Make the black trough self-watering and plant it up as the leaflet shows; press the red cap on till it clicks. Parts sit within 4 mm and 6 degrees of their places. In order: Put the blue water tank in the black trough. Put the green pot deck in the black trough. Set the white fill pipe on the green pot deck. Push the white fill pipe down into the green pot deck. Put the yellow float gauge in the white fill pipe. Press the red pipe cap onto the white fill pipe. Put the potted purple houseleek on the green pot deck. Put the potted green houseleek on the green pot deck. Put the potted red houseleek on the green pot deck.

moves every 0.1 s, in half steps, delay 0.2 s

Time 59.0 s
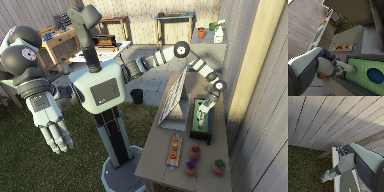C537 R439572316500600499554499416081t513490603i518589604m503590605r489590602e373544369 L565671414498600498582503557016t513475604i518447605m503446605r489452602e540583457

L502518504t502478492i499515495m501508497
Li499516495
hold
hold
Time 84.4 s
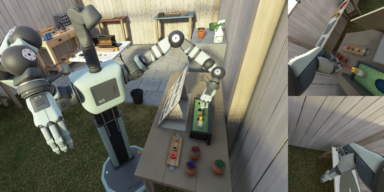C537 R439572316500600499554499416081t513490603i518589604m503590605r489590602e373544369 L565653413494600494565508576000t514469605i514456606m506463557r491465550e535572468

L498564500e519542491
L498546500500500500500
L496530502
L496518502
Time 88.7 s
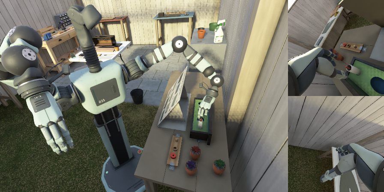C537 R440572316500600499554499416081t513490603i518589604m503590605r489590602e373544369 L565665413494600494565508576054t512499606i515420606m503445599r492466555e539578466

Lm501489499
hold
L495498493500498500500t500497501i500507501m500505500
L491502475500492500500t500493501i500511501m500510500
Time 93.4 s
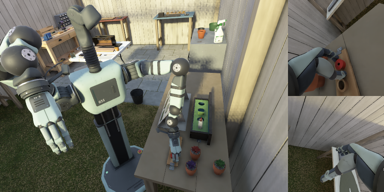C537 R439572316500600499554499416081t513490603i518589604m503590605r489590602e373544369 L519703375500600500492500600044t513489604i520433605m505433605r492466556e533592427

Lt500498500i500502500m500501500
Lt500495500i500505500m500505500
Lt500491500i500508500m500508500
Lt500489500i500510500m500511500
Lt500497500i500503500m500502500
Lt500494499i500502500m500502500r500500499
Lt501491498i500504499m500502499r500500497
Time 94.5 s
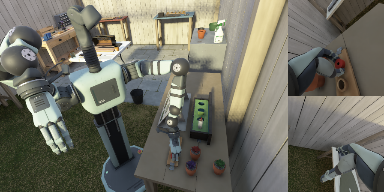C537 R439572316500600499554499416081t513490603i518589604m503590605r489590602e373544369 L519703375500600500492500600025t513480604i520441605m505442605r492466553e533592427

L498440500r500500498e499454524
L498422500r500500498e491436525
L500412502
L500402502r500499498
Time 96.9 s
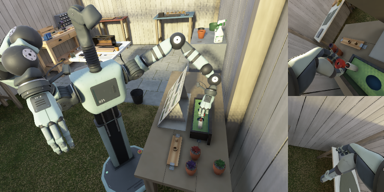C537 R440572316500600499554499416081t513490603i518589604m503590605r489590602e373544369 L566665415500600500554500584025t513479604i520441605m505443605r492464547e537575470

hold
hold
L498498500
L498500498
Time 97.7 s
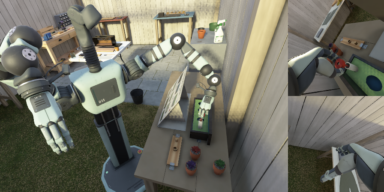C537 R439572316500600499554499416081t513490603i518589604m503590605r489590602e373544369 L566666414500600500554500584025t513479604i520441605m505443605r491464547e537576470

L498514500
L496518501
L496524501
L496526501
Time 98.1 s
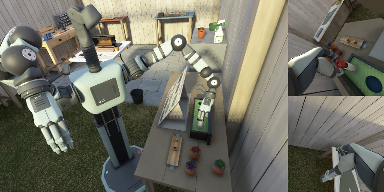C537 R440572316500600499554499416081t513490603i518589604m503590605r489590602e373544369 L566670414500600500554500584025t513479604i520441605m505443605r491464547e538577469

L496524501
L496520501
L496514501
L496508501t499492498i500507498r500499500
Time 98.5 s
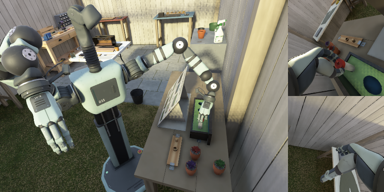C537 R440572316500600499554499416081t513490603i518589604m503590605r489590602e373544369 L565676414500600500554500584025t513479604i520441605m505443605r492464547e540581467

hold
L498500502
L500500502
L500500502t502491499i499505499
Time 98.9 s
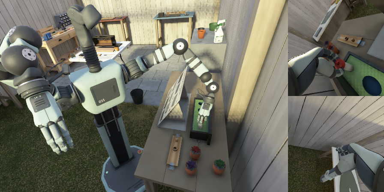C537 R439572316500600499554499416081t513490603i518589604m503590605r489590602e373544369 L565677414500600500554500584025t512480604i521442605m505443605r491464547e540582467

L500500502
L500500502
hold
hold
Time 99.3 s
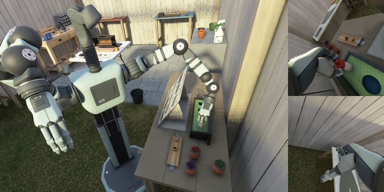C537 R439572316500600499554499416081t513490603i518589604m503590605r489590602e373544369 L566677414500600500554500584025t512480604i521442605m505443605r491464547e540582467

hold
hold
L498500502
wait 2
Lt501496499i499503499m500502499
Lt499500500i500501500m500501500
Lt500501500i500499500m500499500
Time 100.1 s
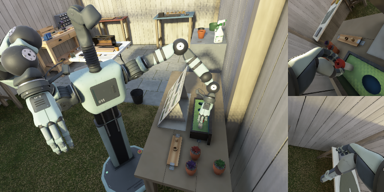C537 R439572316500600499554499416081t513490603i518589604m503590605r489590602e373544369 L566677414500600500554500584025t512480605i521442605m505443605r491464547e540582467

hold
Lt500501500i500499500m500498500
Lt500501500i500499500
Lt500505500i500495500m500495500
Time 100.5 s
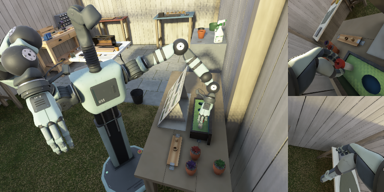C537 R440572316500600499554499416081t513490603i518589604m503590605r489590602e373544369 L566677414500600500554500584028t512481605i521440605m505442605r491464547e540582467

Lr500501504
Li499497500
Lt500501500i499500500r500501504
L496492501r500501504
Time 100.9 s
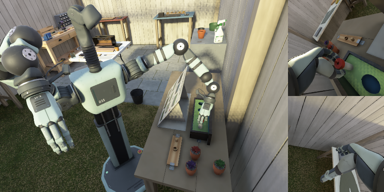C537 R440572316500600499554499416081t513490603i518589604m503590605r489590602e373544369 L566677414500600500554500584036t512485605i521436605m505437605r492464549e540582467

L496484501m500499501r500501504
L494478501r500501503
L494478501r500501502
L496484499
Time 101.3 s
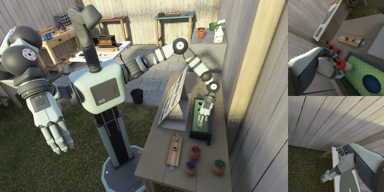C537 R440572316500600499554499416081t513490603i518589604m503590605r489590602e373544369 L566675414500600500554500584037t512486605i520436605m505436605r492466554e539580468

L496492501
hold
hold
hold
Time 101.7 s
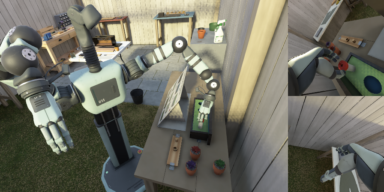C537 R440572316500600499554499416081t513490603i518589604m503590605r489590602e373544369 L565673414500600500554500584037t512486605i520436605m505436606r492466555e539579468

hold
L496498501
hold
L496498499
hold
L496498501
hold
Lt501498500i500501500m500503500
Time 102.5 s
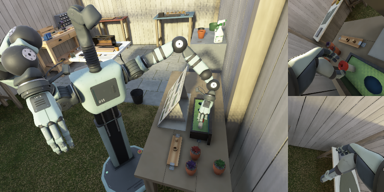C537 R440572316500600499554499416081t513490603i518589604m503590605r489590602e373544369 L565673414500600500554500584037t512486605i520436605m505436606r492466555e539579468

Lt501494500i500505500m500506500
Lt500491500i500508500m500509500
Lt500489500i500510500m500510500
Lt500493500i500508500m500506499
Lm500505500
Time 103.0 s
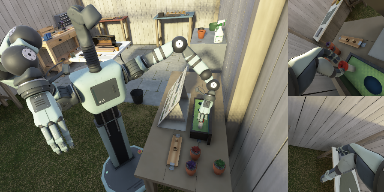C537 R440572316500600499554499416081t513490603i518589604m503590605r489590602e373544369 L565673414500600500554500584021t512477605i520444605m505445606r492466555e539579468

Li500501500m500502500
Lt500496498i500502499m500503499r500500499
Lt500499500i500501500m500501500r500500501
Lt500499500m500501500r500500501
Lt500497500i500501500m500502500r500499499
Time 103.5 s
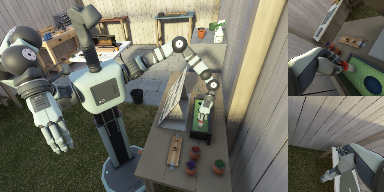C537 R440572316500600499554499416081t513490603i518589604m503590605r489590602e373544369 L565673414500600500554500584010t513472604i520449605m505450605r492466555e539579468

Lt500496499m500502499r500500497
Lt500499500m500501500r500500501
L496502502502500498500m500499500r500500501
L496508502t500502501
L496512502
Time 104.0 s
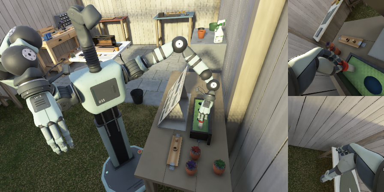C537 R440572316500600499554499416081t513490603i518589604m503590605r489590602e373544369 L565673414500600500554500584007t513470604i520450605m505451605r492466555e539579467

L499520504
L501528506i500500501m500499501
L501534508i500500501m500498501
L501540508i500499501
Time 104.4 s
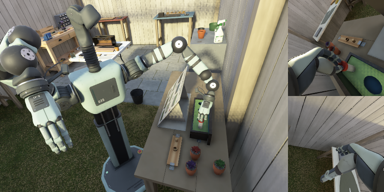C537 R439572316501600499554499416081t513490603i518589604m503590605r489590602e373544369 L565674414501600500554499584007t513471604i520451604m505451604r492466555e539579467

L503544510
L504546512m501498501
hold
Li501497501
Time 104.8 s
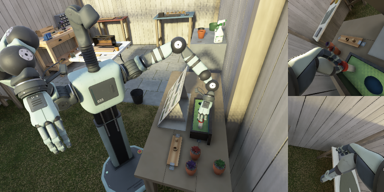C537 R438572316501600499554499416081t513490603i518589604m503590605r489590602e373544369 L565674413502600500555499584008t513472604i520452605m505451605r492466555e540580466

hold
L504544512i500496501
L503532510m500497501
L501518508t499500501i500496502
L501504504
L498488502m499499501
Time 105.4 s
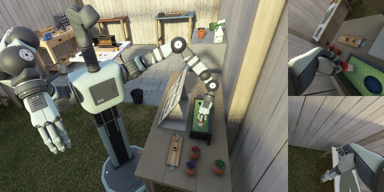C537 R438572316501600499554499416081t513490603i518589604m503590605r489590602e373544369 L565674414502600500554499584008t513471604i520451605m506450605r492466555e539580466

L496470502i501496501
L494456503i500500499m500502500e490480515
L492460503t500500499i500502499m500502499
L494472503
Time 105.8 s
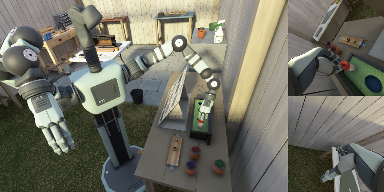C537 R440572316500600499554499416081t513490603i518589604m503590605r489590602e373544369 L565669414500600501554499584011t512472605i520448606m505449606r492466555e537576469

L498486500
hold
L498500500
hold
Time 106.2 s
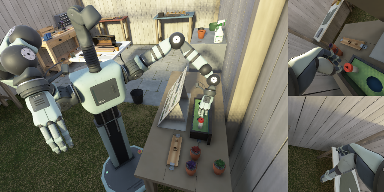C537 R439572316500600499554499416081t513490603i518589604m503590605r489590602e373544369 L565665414501600501554499584009t512471604i520450606m505450605r492466555e536574470

hold
hold
L496480499t500502500i500498500m500498500
L493466489500498500500t500505500i500495500m500494500
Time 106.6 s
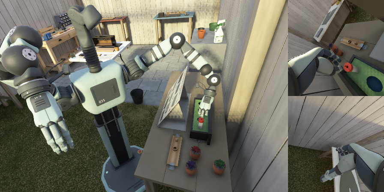C537 R440572316500600499554499416081t513490603i518589604m503590605r489590602e373544369 L565665414501600501554499584009t512471604i520450606m505450605r492466555e536574470

L479474464500492500500t500509500i500492500m500491500
L468492438500484500500t500511500i500490500m500489500
L459512419500480500500t500511500i500489500m500489500
L456524411500478500500t500511500i500489500m500489500
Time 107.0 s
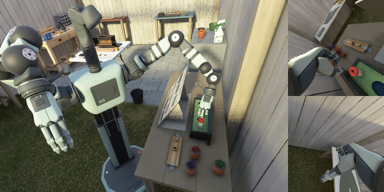C537 R439572316500600499554499416081t513490603i518589604m503590605r489590602e373544369 L561660406500600501549499587026t512480604i520442606m505441605r492466555e535571468

L454530409498478500500t500511500i500489500m500489500
L454530409498478500500t500512500i500489500m500489500
L454528411498478498500t501512500i500489500m500489500
L452528409498478498500t501509500i500491500m500492500
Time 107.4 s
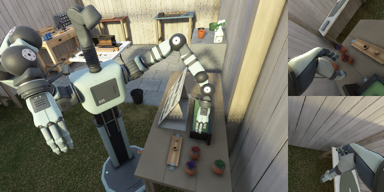C537 R440572316500600499554499416081t513490603i518589604m503590605r489590602e373544369 L552667386500600501533500594053t512493604i520428606m505427605r492466555e536574457

L454530409500478500500m500495500
L454530409500478500500
L459526417498478500500t500501500
L464522428498482500500
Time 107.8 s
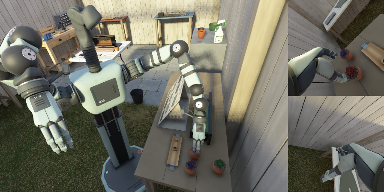C537 R439572316500600499554499416081t513490603i518589604m503590605r489590602e373544369 L543673366500600501517499599071t513502604i520419606m505419605r492466555e534578440

L473516447498486498500
L482510468500490498500
L488504485
L496500497
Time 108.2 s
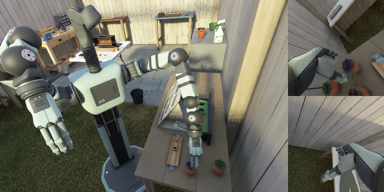C537 R439572315500600499554499416081t513490603i518589604m503590605r489590602e373544369 L537677354500600500506500600071t513503604i520419606m505419605r492466555e531581430

hold
hold
hold
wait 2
L501500504
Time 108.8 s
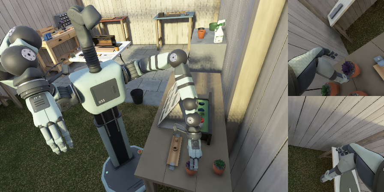C537 R439572316500600499554499416081t513490603i518589604m503590605r489590602e373544369 L536678352500600500505500600071t513503604i520419606m505419605r492466555e531581428

hold
hold
hold
L502512502
L504526503
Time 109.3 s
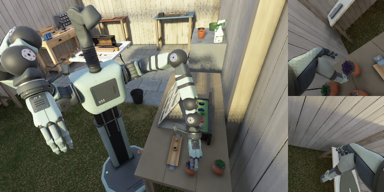C537 R439572316500600499554499416081t513490603i518589604m503590605r489590602e373544369 L537678353500600500505500600071t513503604i520419606m505419605r492466555e531582428

L502538504e511538493
L500544502e509540491
L500544502
L498544502
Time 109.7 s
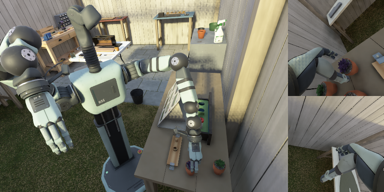C537 R439572316500600499554499416081t513490603i518589604m503590605r489590602e373544369 L537685353500600500505500600071t513503604i520419606m505419605r492466555e532586427

L496536502
L496528502
L498516500
hold
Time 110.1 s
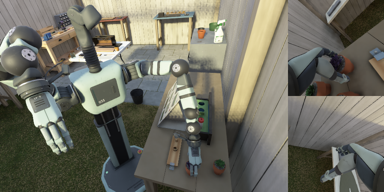C537 R439572316500600499554499416081t513490603i518589604m503590605r489590602e373544369 L538694353500600500505500600071t513503604i520419606m505419605r492466555e533594425

Lr500500501
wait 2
Lt500496500i500502500m500504500
Lt500493500i500505500m500507500
Lt500490500i500508500m500510500
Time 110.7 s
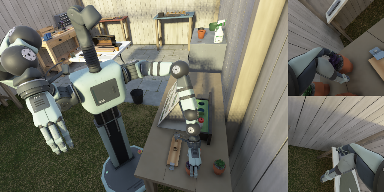C537 R439572316500600499554499416081t513490603i518589604m503590605r489590602e373544369 L538695353500600500505500600070t513502605i520419606m505420605r492466555e533595424

Lt500489500i500510500m500510500
Lt500489500i500510500m500511500
Lt500501500i500509500m500505500
Lt500499500i500499500m500500499
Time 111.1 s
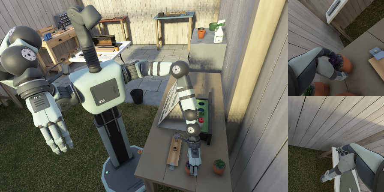C537 R439572316500600499554499416081t513490603i518589604m503590605r489590602e373544369 L538695353500600500505500600049t513492605i520429606m505431605r492466555e533595424

Lt500493499i499500499m500501499r500500499
Lt500486499i499501499m500503499r500500498
Li499504500
L498488502t500488499i500507500m500507499r500500498
